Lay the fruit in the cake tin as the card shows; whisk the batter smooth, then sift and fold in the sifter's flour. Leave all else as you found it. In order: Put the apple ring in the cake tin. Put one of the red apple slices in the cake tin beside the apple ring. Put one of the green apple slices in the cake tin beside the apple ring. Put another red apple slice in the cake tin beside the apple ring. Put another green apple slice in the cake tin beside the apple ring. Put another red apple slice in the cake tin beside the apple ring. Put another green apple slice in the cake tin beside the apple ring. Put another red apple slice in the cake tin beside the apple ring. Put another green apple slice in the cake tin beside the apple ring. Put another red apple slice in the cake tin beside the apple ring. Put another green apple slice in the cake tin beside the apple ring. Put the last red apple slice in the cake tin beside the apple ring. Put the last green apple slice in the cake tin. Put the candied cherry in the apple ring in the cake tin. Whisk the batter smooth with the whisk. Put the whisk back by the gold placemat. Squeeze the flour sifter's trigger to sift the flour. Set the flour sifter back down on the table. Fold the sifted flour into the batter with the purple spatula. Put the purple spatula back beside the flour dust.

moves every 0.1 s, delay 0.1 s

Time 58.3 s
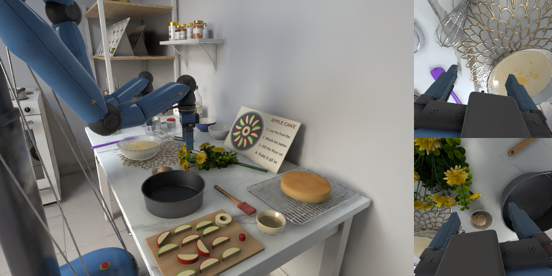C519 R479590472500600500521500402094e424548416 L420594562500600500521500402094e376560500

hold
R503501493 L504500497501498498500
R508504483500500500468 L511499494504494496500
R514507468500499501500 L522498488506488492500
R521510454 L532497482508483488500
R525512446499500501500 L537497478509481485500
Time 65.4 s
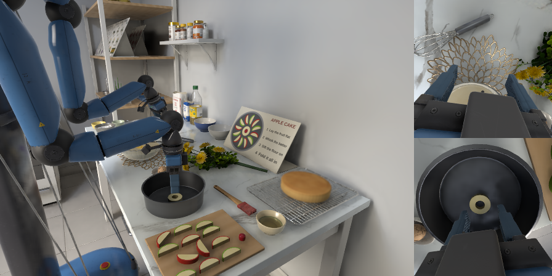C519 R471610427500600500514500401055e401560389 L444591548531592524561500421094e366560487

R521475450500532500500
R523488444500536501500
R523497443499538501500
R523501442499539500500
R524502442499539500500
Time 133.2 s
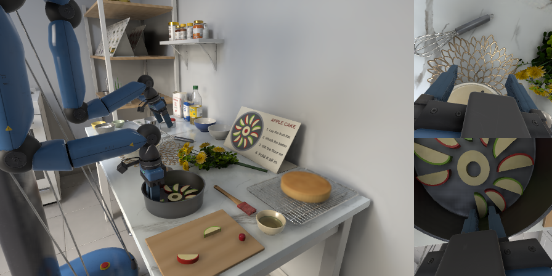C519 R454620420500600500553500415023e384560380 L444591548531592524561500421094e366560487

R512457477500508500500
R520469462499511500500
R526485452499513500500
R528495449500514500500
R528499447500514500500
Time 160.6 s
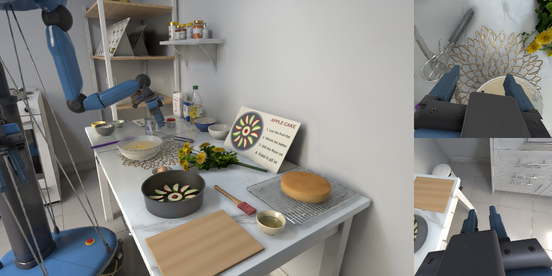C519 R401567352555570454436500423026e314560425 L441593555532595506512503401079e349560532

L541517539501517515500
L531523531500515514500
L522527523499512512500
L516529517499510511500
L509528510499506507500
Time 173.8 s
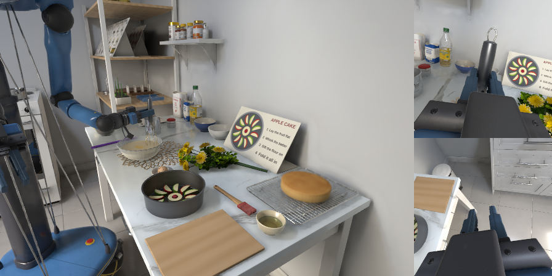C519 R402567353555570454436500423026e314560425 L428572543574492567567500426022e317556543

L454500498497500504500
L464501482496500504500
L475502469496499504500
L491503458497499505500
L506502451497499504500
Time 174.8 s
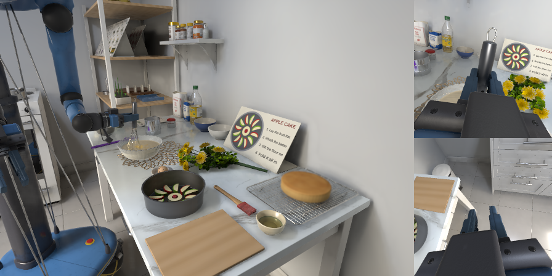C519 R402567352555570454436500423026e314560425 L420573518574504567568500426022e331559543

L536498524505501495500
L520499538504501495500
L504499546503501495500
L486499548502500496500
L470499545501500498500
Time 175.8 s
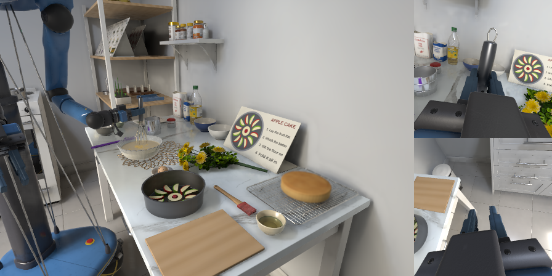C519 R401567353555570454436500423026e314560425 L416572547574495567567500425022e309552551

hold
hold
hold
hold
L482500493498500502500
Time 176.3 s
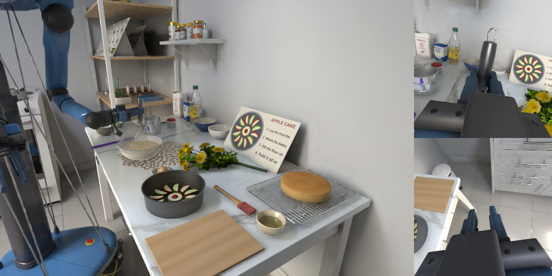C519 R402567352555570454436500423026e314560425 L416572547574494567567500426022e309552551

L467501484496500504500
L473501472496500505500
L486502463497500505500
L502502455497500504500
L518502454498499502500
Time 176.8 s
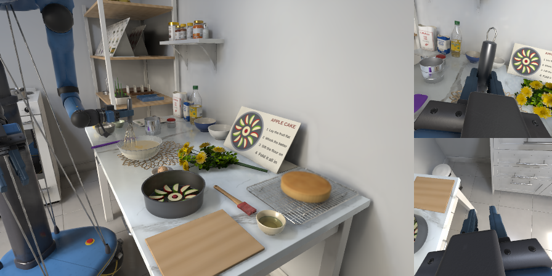C519 R402567353555570454436500423026e314560425 L405573536575503567567500425023e320552562

L537505463501499500500
L548508479503500498500
L544505505503501496500
L532501526504501495500
L514499538504501496500
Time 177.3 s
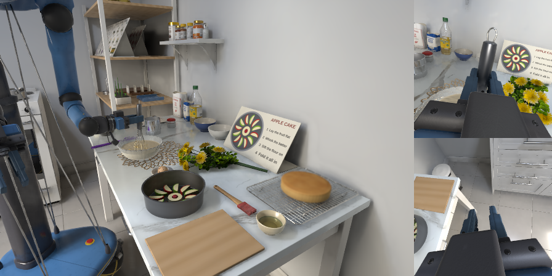C519 R402567352555570454436500423026e314560425 L424575522574500568568500426022e330559542

L497499540503501497500
L479499534
L467499524499500500500
L465500506497500503500
L470500489497500504500
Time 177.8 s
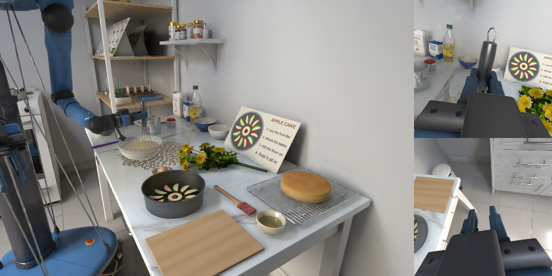C519 R402567353555570454436500423026e314560425 L420575540574495567567500426022e317555549

L485501474497500503500
L501501464498499502500
L517501459499499502500
L528499461
L537493473500500499500
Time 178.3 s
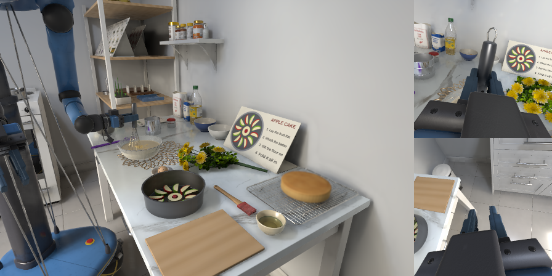C519 R402567353555570454436500423026e314560425 L415576526574502567567500426022e326557549

L541489489502500497500
L536491511504501496500
L526496530504501496500
L510498542503501495500
L495499547503501496500
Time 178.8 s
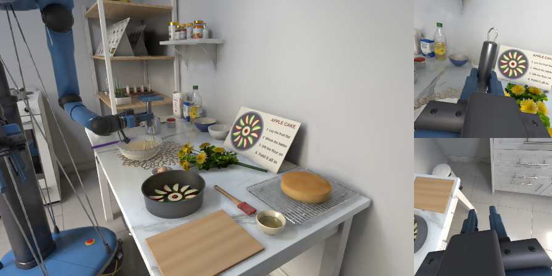C519 R402567352555570454436500423026e314560425 L434572524574496567567501426023e332560537

L478499545
L465499540
L457500528499500501500
L454500514498499502500
L457500498497499503500
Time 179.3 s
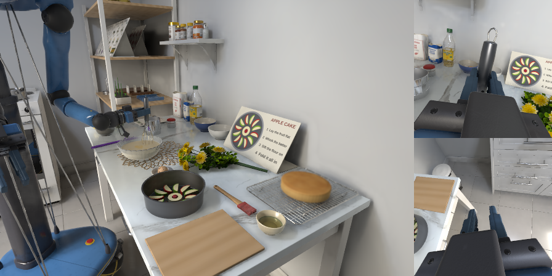C519 R402567352555570454436500423026e314560425 L422572546575493566566500425022e312554547

L463501484496500505500
L475502469496500505500
L488503460497499505500
L505502454498499505500
L519501453
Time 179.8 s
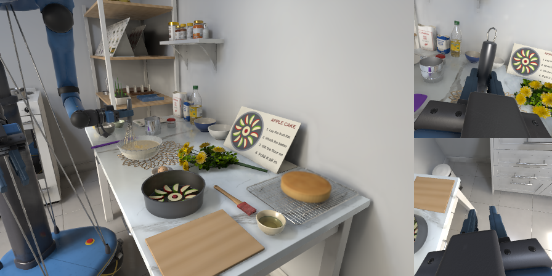C519 R402567353555570454436500423026e314560425 L405573535575503567567500425023e320552562

L532499459
L541498469500500499500
L545498486502500497500
L544499502504501496500
L536499518504501496500
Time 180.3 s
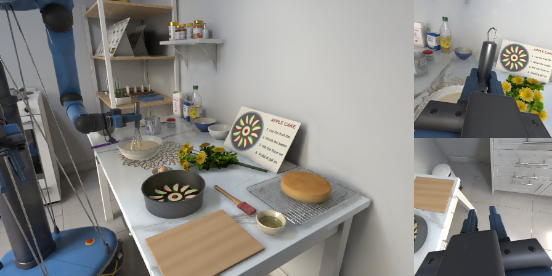C519 R402567352555570454436500423026e314560425 L423572517573502568568500427022e332559541

L526498531504501495500
L511498541503501495500
L496499546503501496500
L479499545
L466500540
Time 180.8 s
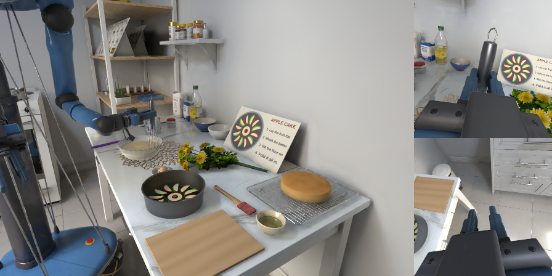C519 R402567352555570454436500423026e314560425 L434572534574492567567500426023e326559539

L458500527499500501500
L458500514498499502500
L473500505
hold
hold
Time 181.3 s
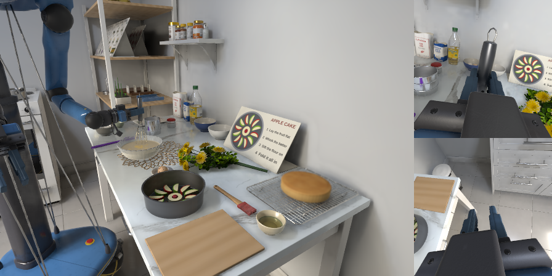C519 R401567353555570454436500423026e314560425 L415572547574494567567499426022e309552552

hold
L482500492498500503500
L467500482496501505500
L474501469496501505500
L489502458497499505500
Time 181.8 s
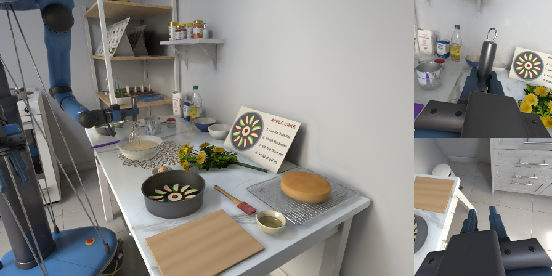C519 R402567352555570454436500423026e314560425 L408572543575499567567499425023e312550560

L509502451497499504500
L525501451
L538499461500500500500
L546498474502501498500
L547498493503501497500
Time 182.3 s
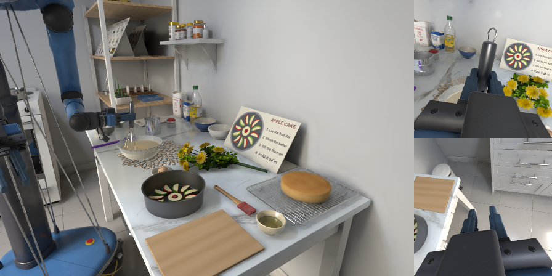C519 R402567352555570454436500423026e314560425 L415573520574505567567500426022e329558547

L543499511504501496500
L528503532504501495500
L510507548504501495500
L489506553503501496500
L471502548
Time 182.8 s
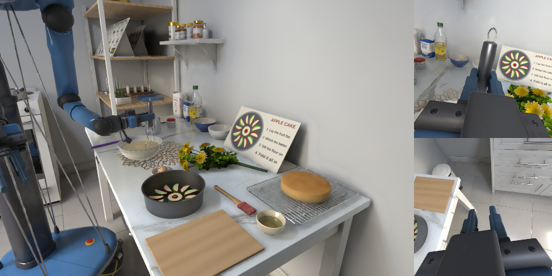C519 R402567352555570454436500423026e314560425 L433574530574494567567500426022e329559539

L458499535500500501500
L451499519498500502500
L455501496496500504500
L465502477496499505500
L484502461496499505500
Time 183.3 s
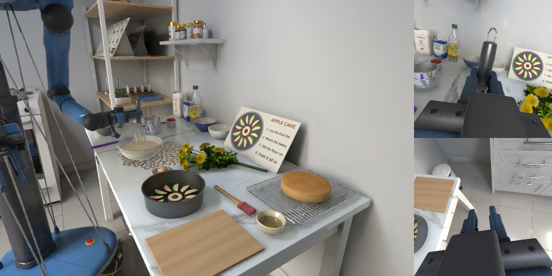C519 R401567353555570454436500423026e314560425 L412574543575498566566500425022e312552555

L503502452497499504500
L523501453
L538499460500500499500
L546498480502500497500
L546498500504501496500
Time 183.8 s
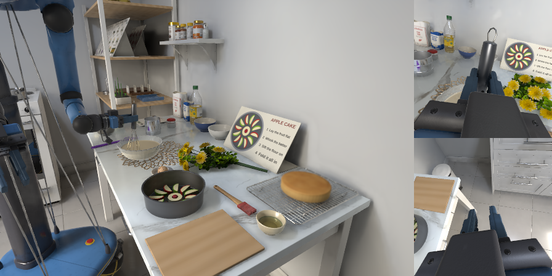C519 R402567352555570454436500423026e314560425 L417575521574503567567500426022e329558546

L536498522504501495500
L522498539504501495500
L504495547504501496500
L488491547503501497500
L471492541501500499500
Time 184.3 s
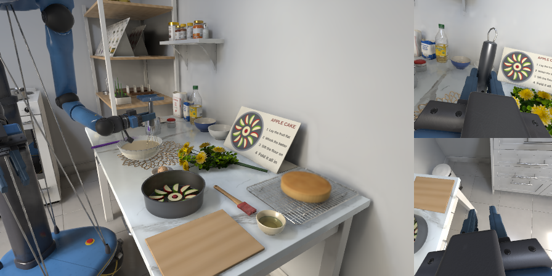C519 R402567353555570454436500423026e314560425 L433574534574493567567500426023e326559540

L458497531499500501500
L452500514498500503500
L454500498496499504500
L464501482496499504500
L475503470497499505500
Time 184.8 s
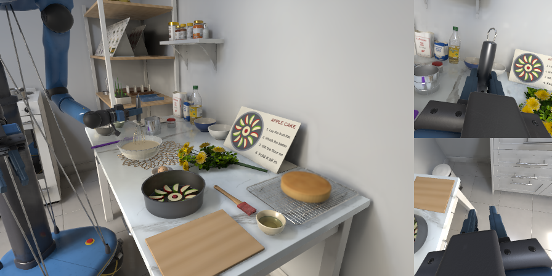C519 R401567352555570454436500423026e314560425 L412572546575497566566499425023e309551556

L491503459498500505500
L505502451498500505500
L522500452
L536499458
L544499472501500498500
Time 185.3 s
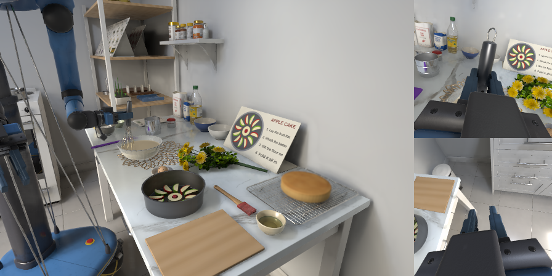C519 R402567353555570454436500423026e314560425 L410573525574505567567501426023e327556553

L548498488503500497500
L544498508504501496500
L536498524504501495500
L520499538504501495500
L504499547503501495500
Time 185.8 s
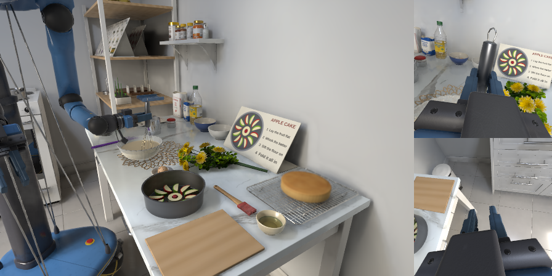C519 R402567352555570454436500423026e314560425 L433572522574497567567501426023e332560537

L486499548502501497500
L470499545
L458500532500500500500
L454500517498499502500
L468499507
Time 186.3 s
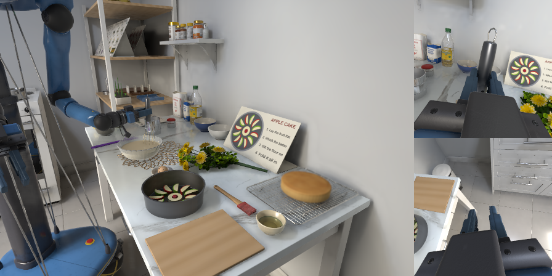C519 R402567353555570454436500423026e314560425 L424572545574492566566500425022e314555545

L488499503
hold
hold
L500500500
hold
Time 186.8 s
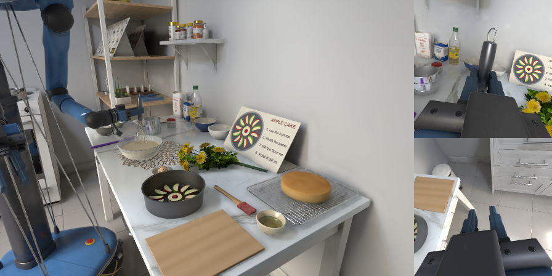C519 R402567352555570454436500423026e314560425 L416572547574495567567500426022e309552551

hold
L499500500
hold
L499500500
hold
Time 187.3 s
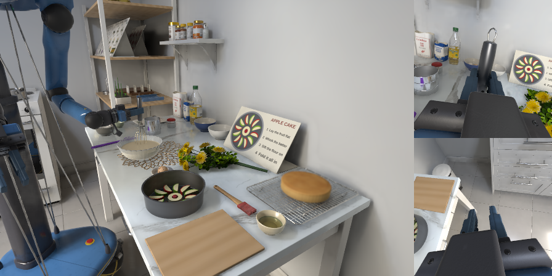C519 R402567352555570454436500423026e314560425 L415572547574494567567500426022e309552551

hold
L500487500
L500473500
L501461501500500501500
L504457502501498504500
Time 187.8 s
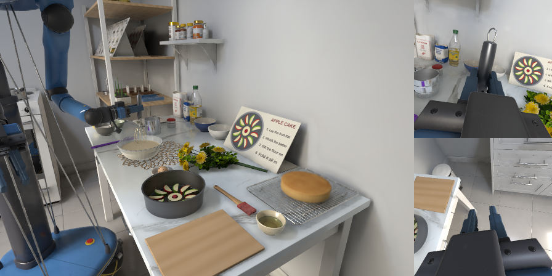C519 R402567353555570454436500423026e314560425 L415566547574495567567500426022e308551552

L515474510504492515500
L528496518506487528500
L535512522504488535500
L538523523501492538500
L538530524497497539500
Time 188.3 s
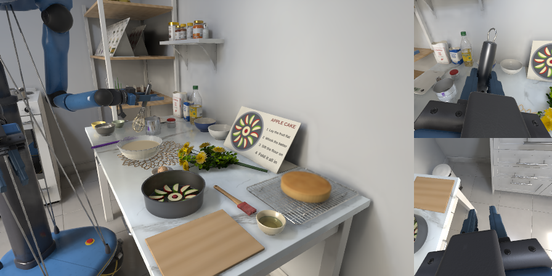C519 R401567352555570454436500423026e314560425 L426557554561516578572530437022e317557540

L537535525494501539500
L535540525491505538500
L533544524487507537500
L530547522483509535500
L527548519481511532500
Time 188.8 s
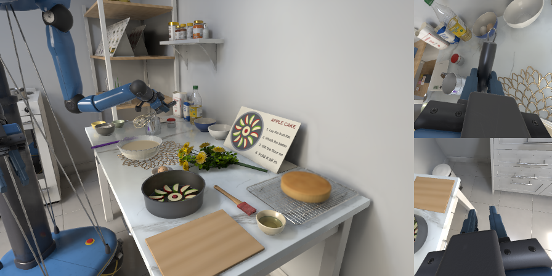C519 R402567352555570454436500423026e314560425 L445577568536561571534562429022e347560529

L523547516478513529500
L520545514475514526500
L517542511474513520500
L514539509475512515500
L512538507477510510500
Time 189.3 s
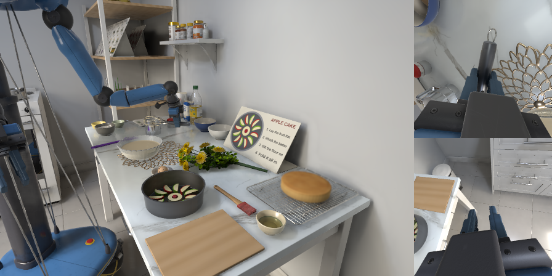C519 R402567352555570454436500423026e314560425 L458603576507595531487532406022e377552539

L509540505481506505500
L506541503486504501500
L502532501493502500500
L500521499498500500520
L499510499
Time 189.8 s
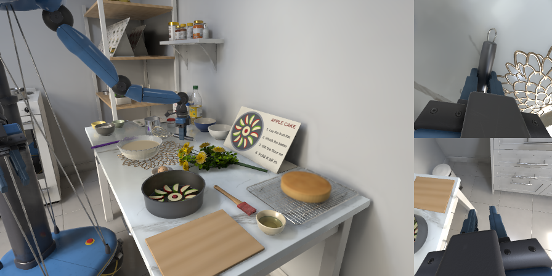C519 R402567353555570454436500423026e314560425 L463624579499600500474500403022e392541550

hold
hold
hold
hold
L500498500
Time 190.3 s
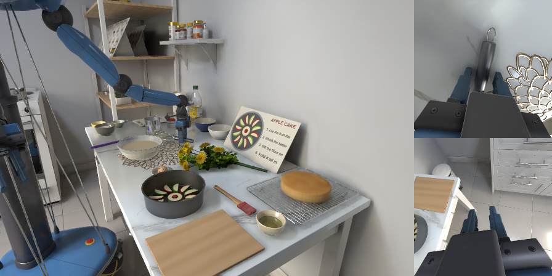C519 R402567352555570454436500423026e314560425 L463626579499600500474500403042e393540551

L500489500
L500478500
L500464500
L500453500
L499449500
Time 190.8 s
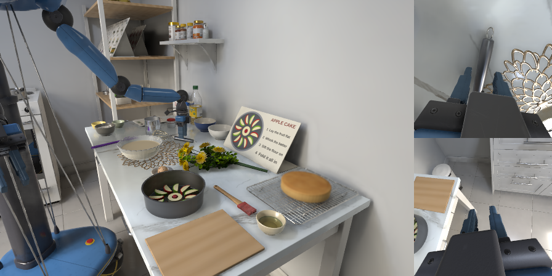C519 R402567352555570454436500423026e314560425 L463617579500600500474500403042e390543550

L500451500
L500462500
L500475500
L500488500
hold
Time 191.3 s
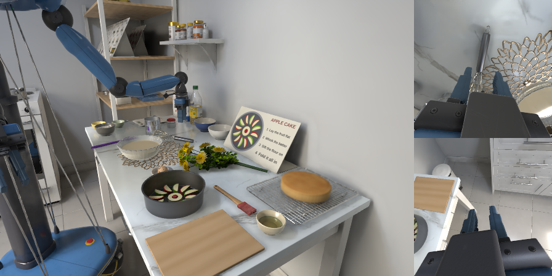C519 R402567352555570454436500423026e314560425 L463595579500600500474500403042e389544549

hold
hold
L500499500
L501499500
hold
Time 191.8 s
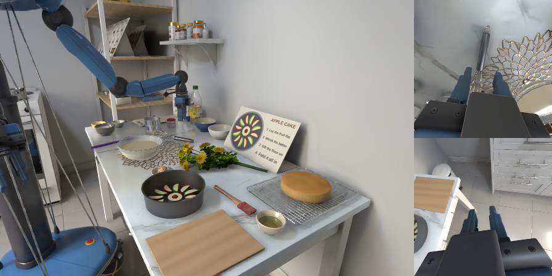C519 R402567352555570454436500423026e314560425 L463594579499600500474500403042e389544549

hold
hold
B498502504
B493509515
B486518529
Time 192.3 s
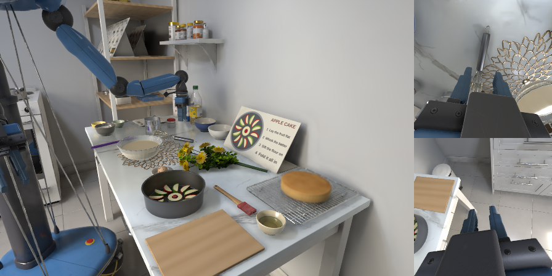C519 R402567353555570455437500423026e314560426 L463594579499600500475500403042e389543550

B479526540
L498501506499500499500 B474531548
B473532551
B475530548
B480525539
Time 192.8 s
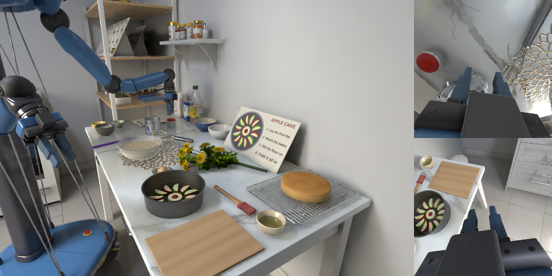C519 R412567386562570463449500414026e314560443 L437594619500600500490500401042e369544577

B486517528
B493508515
hold
hold
hold
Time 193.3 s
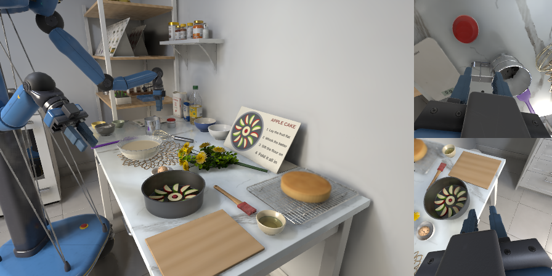C519 R416566405565570469457500410026e313560454 L419594639500600500499500400042e355544592

hold
hold
hold
hold
hold
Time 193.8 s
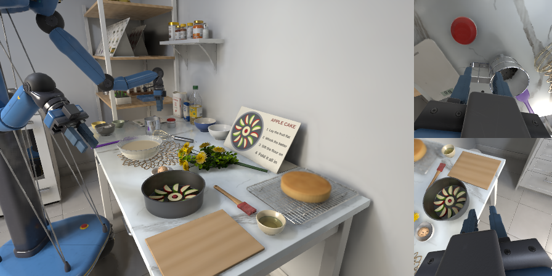C519 R416567404565570469457500410026e313560453 L420594639500600500499500400042e356544592

hold
hold
hold
hold
L495503501500501494509
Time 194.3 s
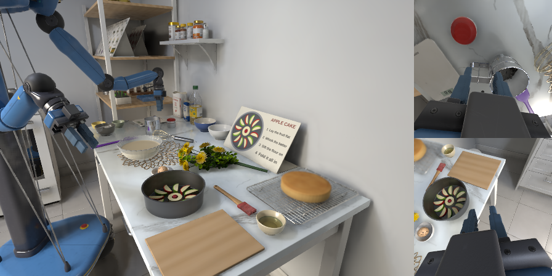C519 R416567404565570469457500410026e313560453 L420594639500600500499500400042e356544592

L490506502499502487500
L483509503499503479500
L478509505500503472500
L473507505501500468500
L472503506501496467500
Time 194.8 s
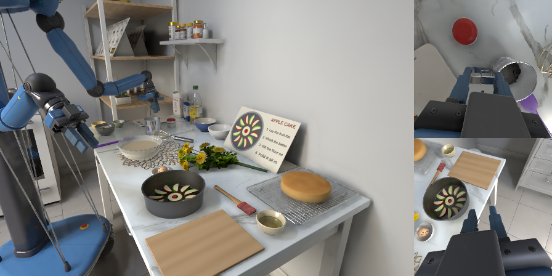C519 R416567404565570469457500410026e313560453 L413597640529596499495500400051e339553586

L472502506501492468500
L475503507500490471500
L485507506499491480500
L496511504499494490500
L501509502500498496500
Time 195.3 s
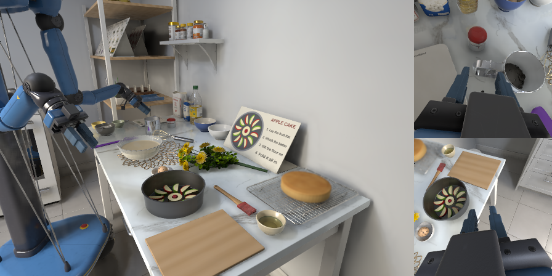C519 R416567404565570469457500410026e313560453 L400599644574567507509501400051e318560570

L501504500
hold
hold
hold
hold
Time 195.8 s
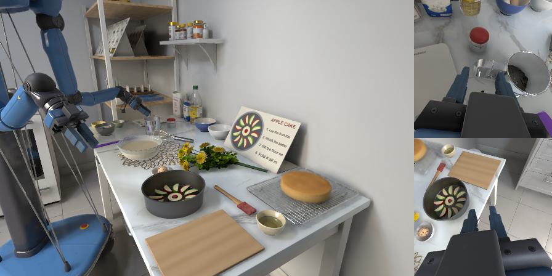C519 R416567404565570469457500410026e313560453 L400602644576564508510500401051e318560569

L507515501500501500500
L514530502500502500500
L522535502499502500500
L527532502
L525525502500501500500
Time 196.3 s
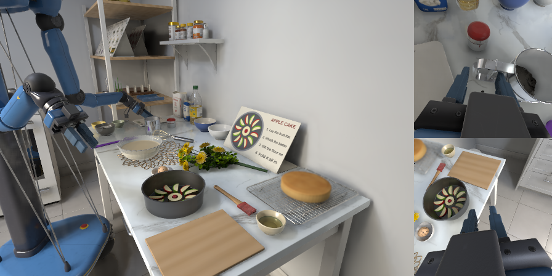C519 R416567404565570469457500410026e313560453 L406612644576564506508500400051e321559574

L518516501501500500488
L509507500
L502502500
hold
hold
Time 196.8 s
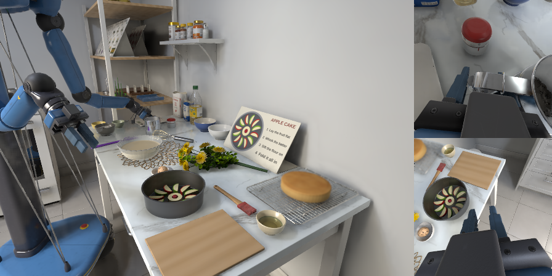C519 R416567404565570469457500410026e313560453 L415620645576564506508500400051e326558579

hold
L500498500500500500494
L500490500
L500479499
L502466493499502500500
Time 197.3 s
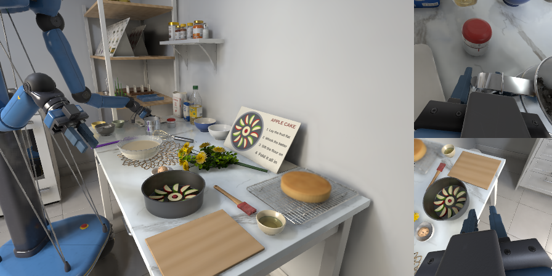C519 R416567404565570469457500410026e313560453 L415619645576564506508501400042e326558579

L503456484499503500500
L507454470500506500500
L511458455500509500500
L515467444499511499500
L516476439499512499500
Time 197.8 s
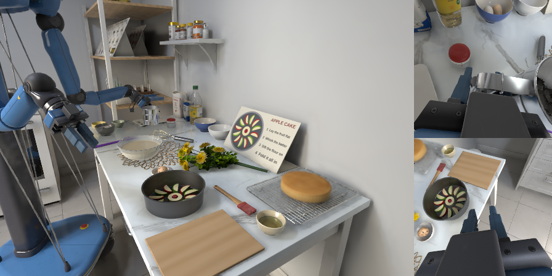C519 R416567404565570469457500410026e313560453 L418597632576565500499501400041e322559571

L516483436499513500500
L516488435499514500500
L515492433499515499500
L514495432499515499500
L513497432499515500500
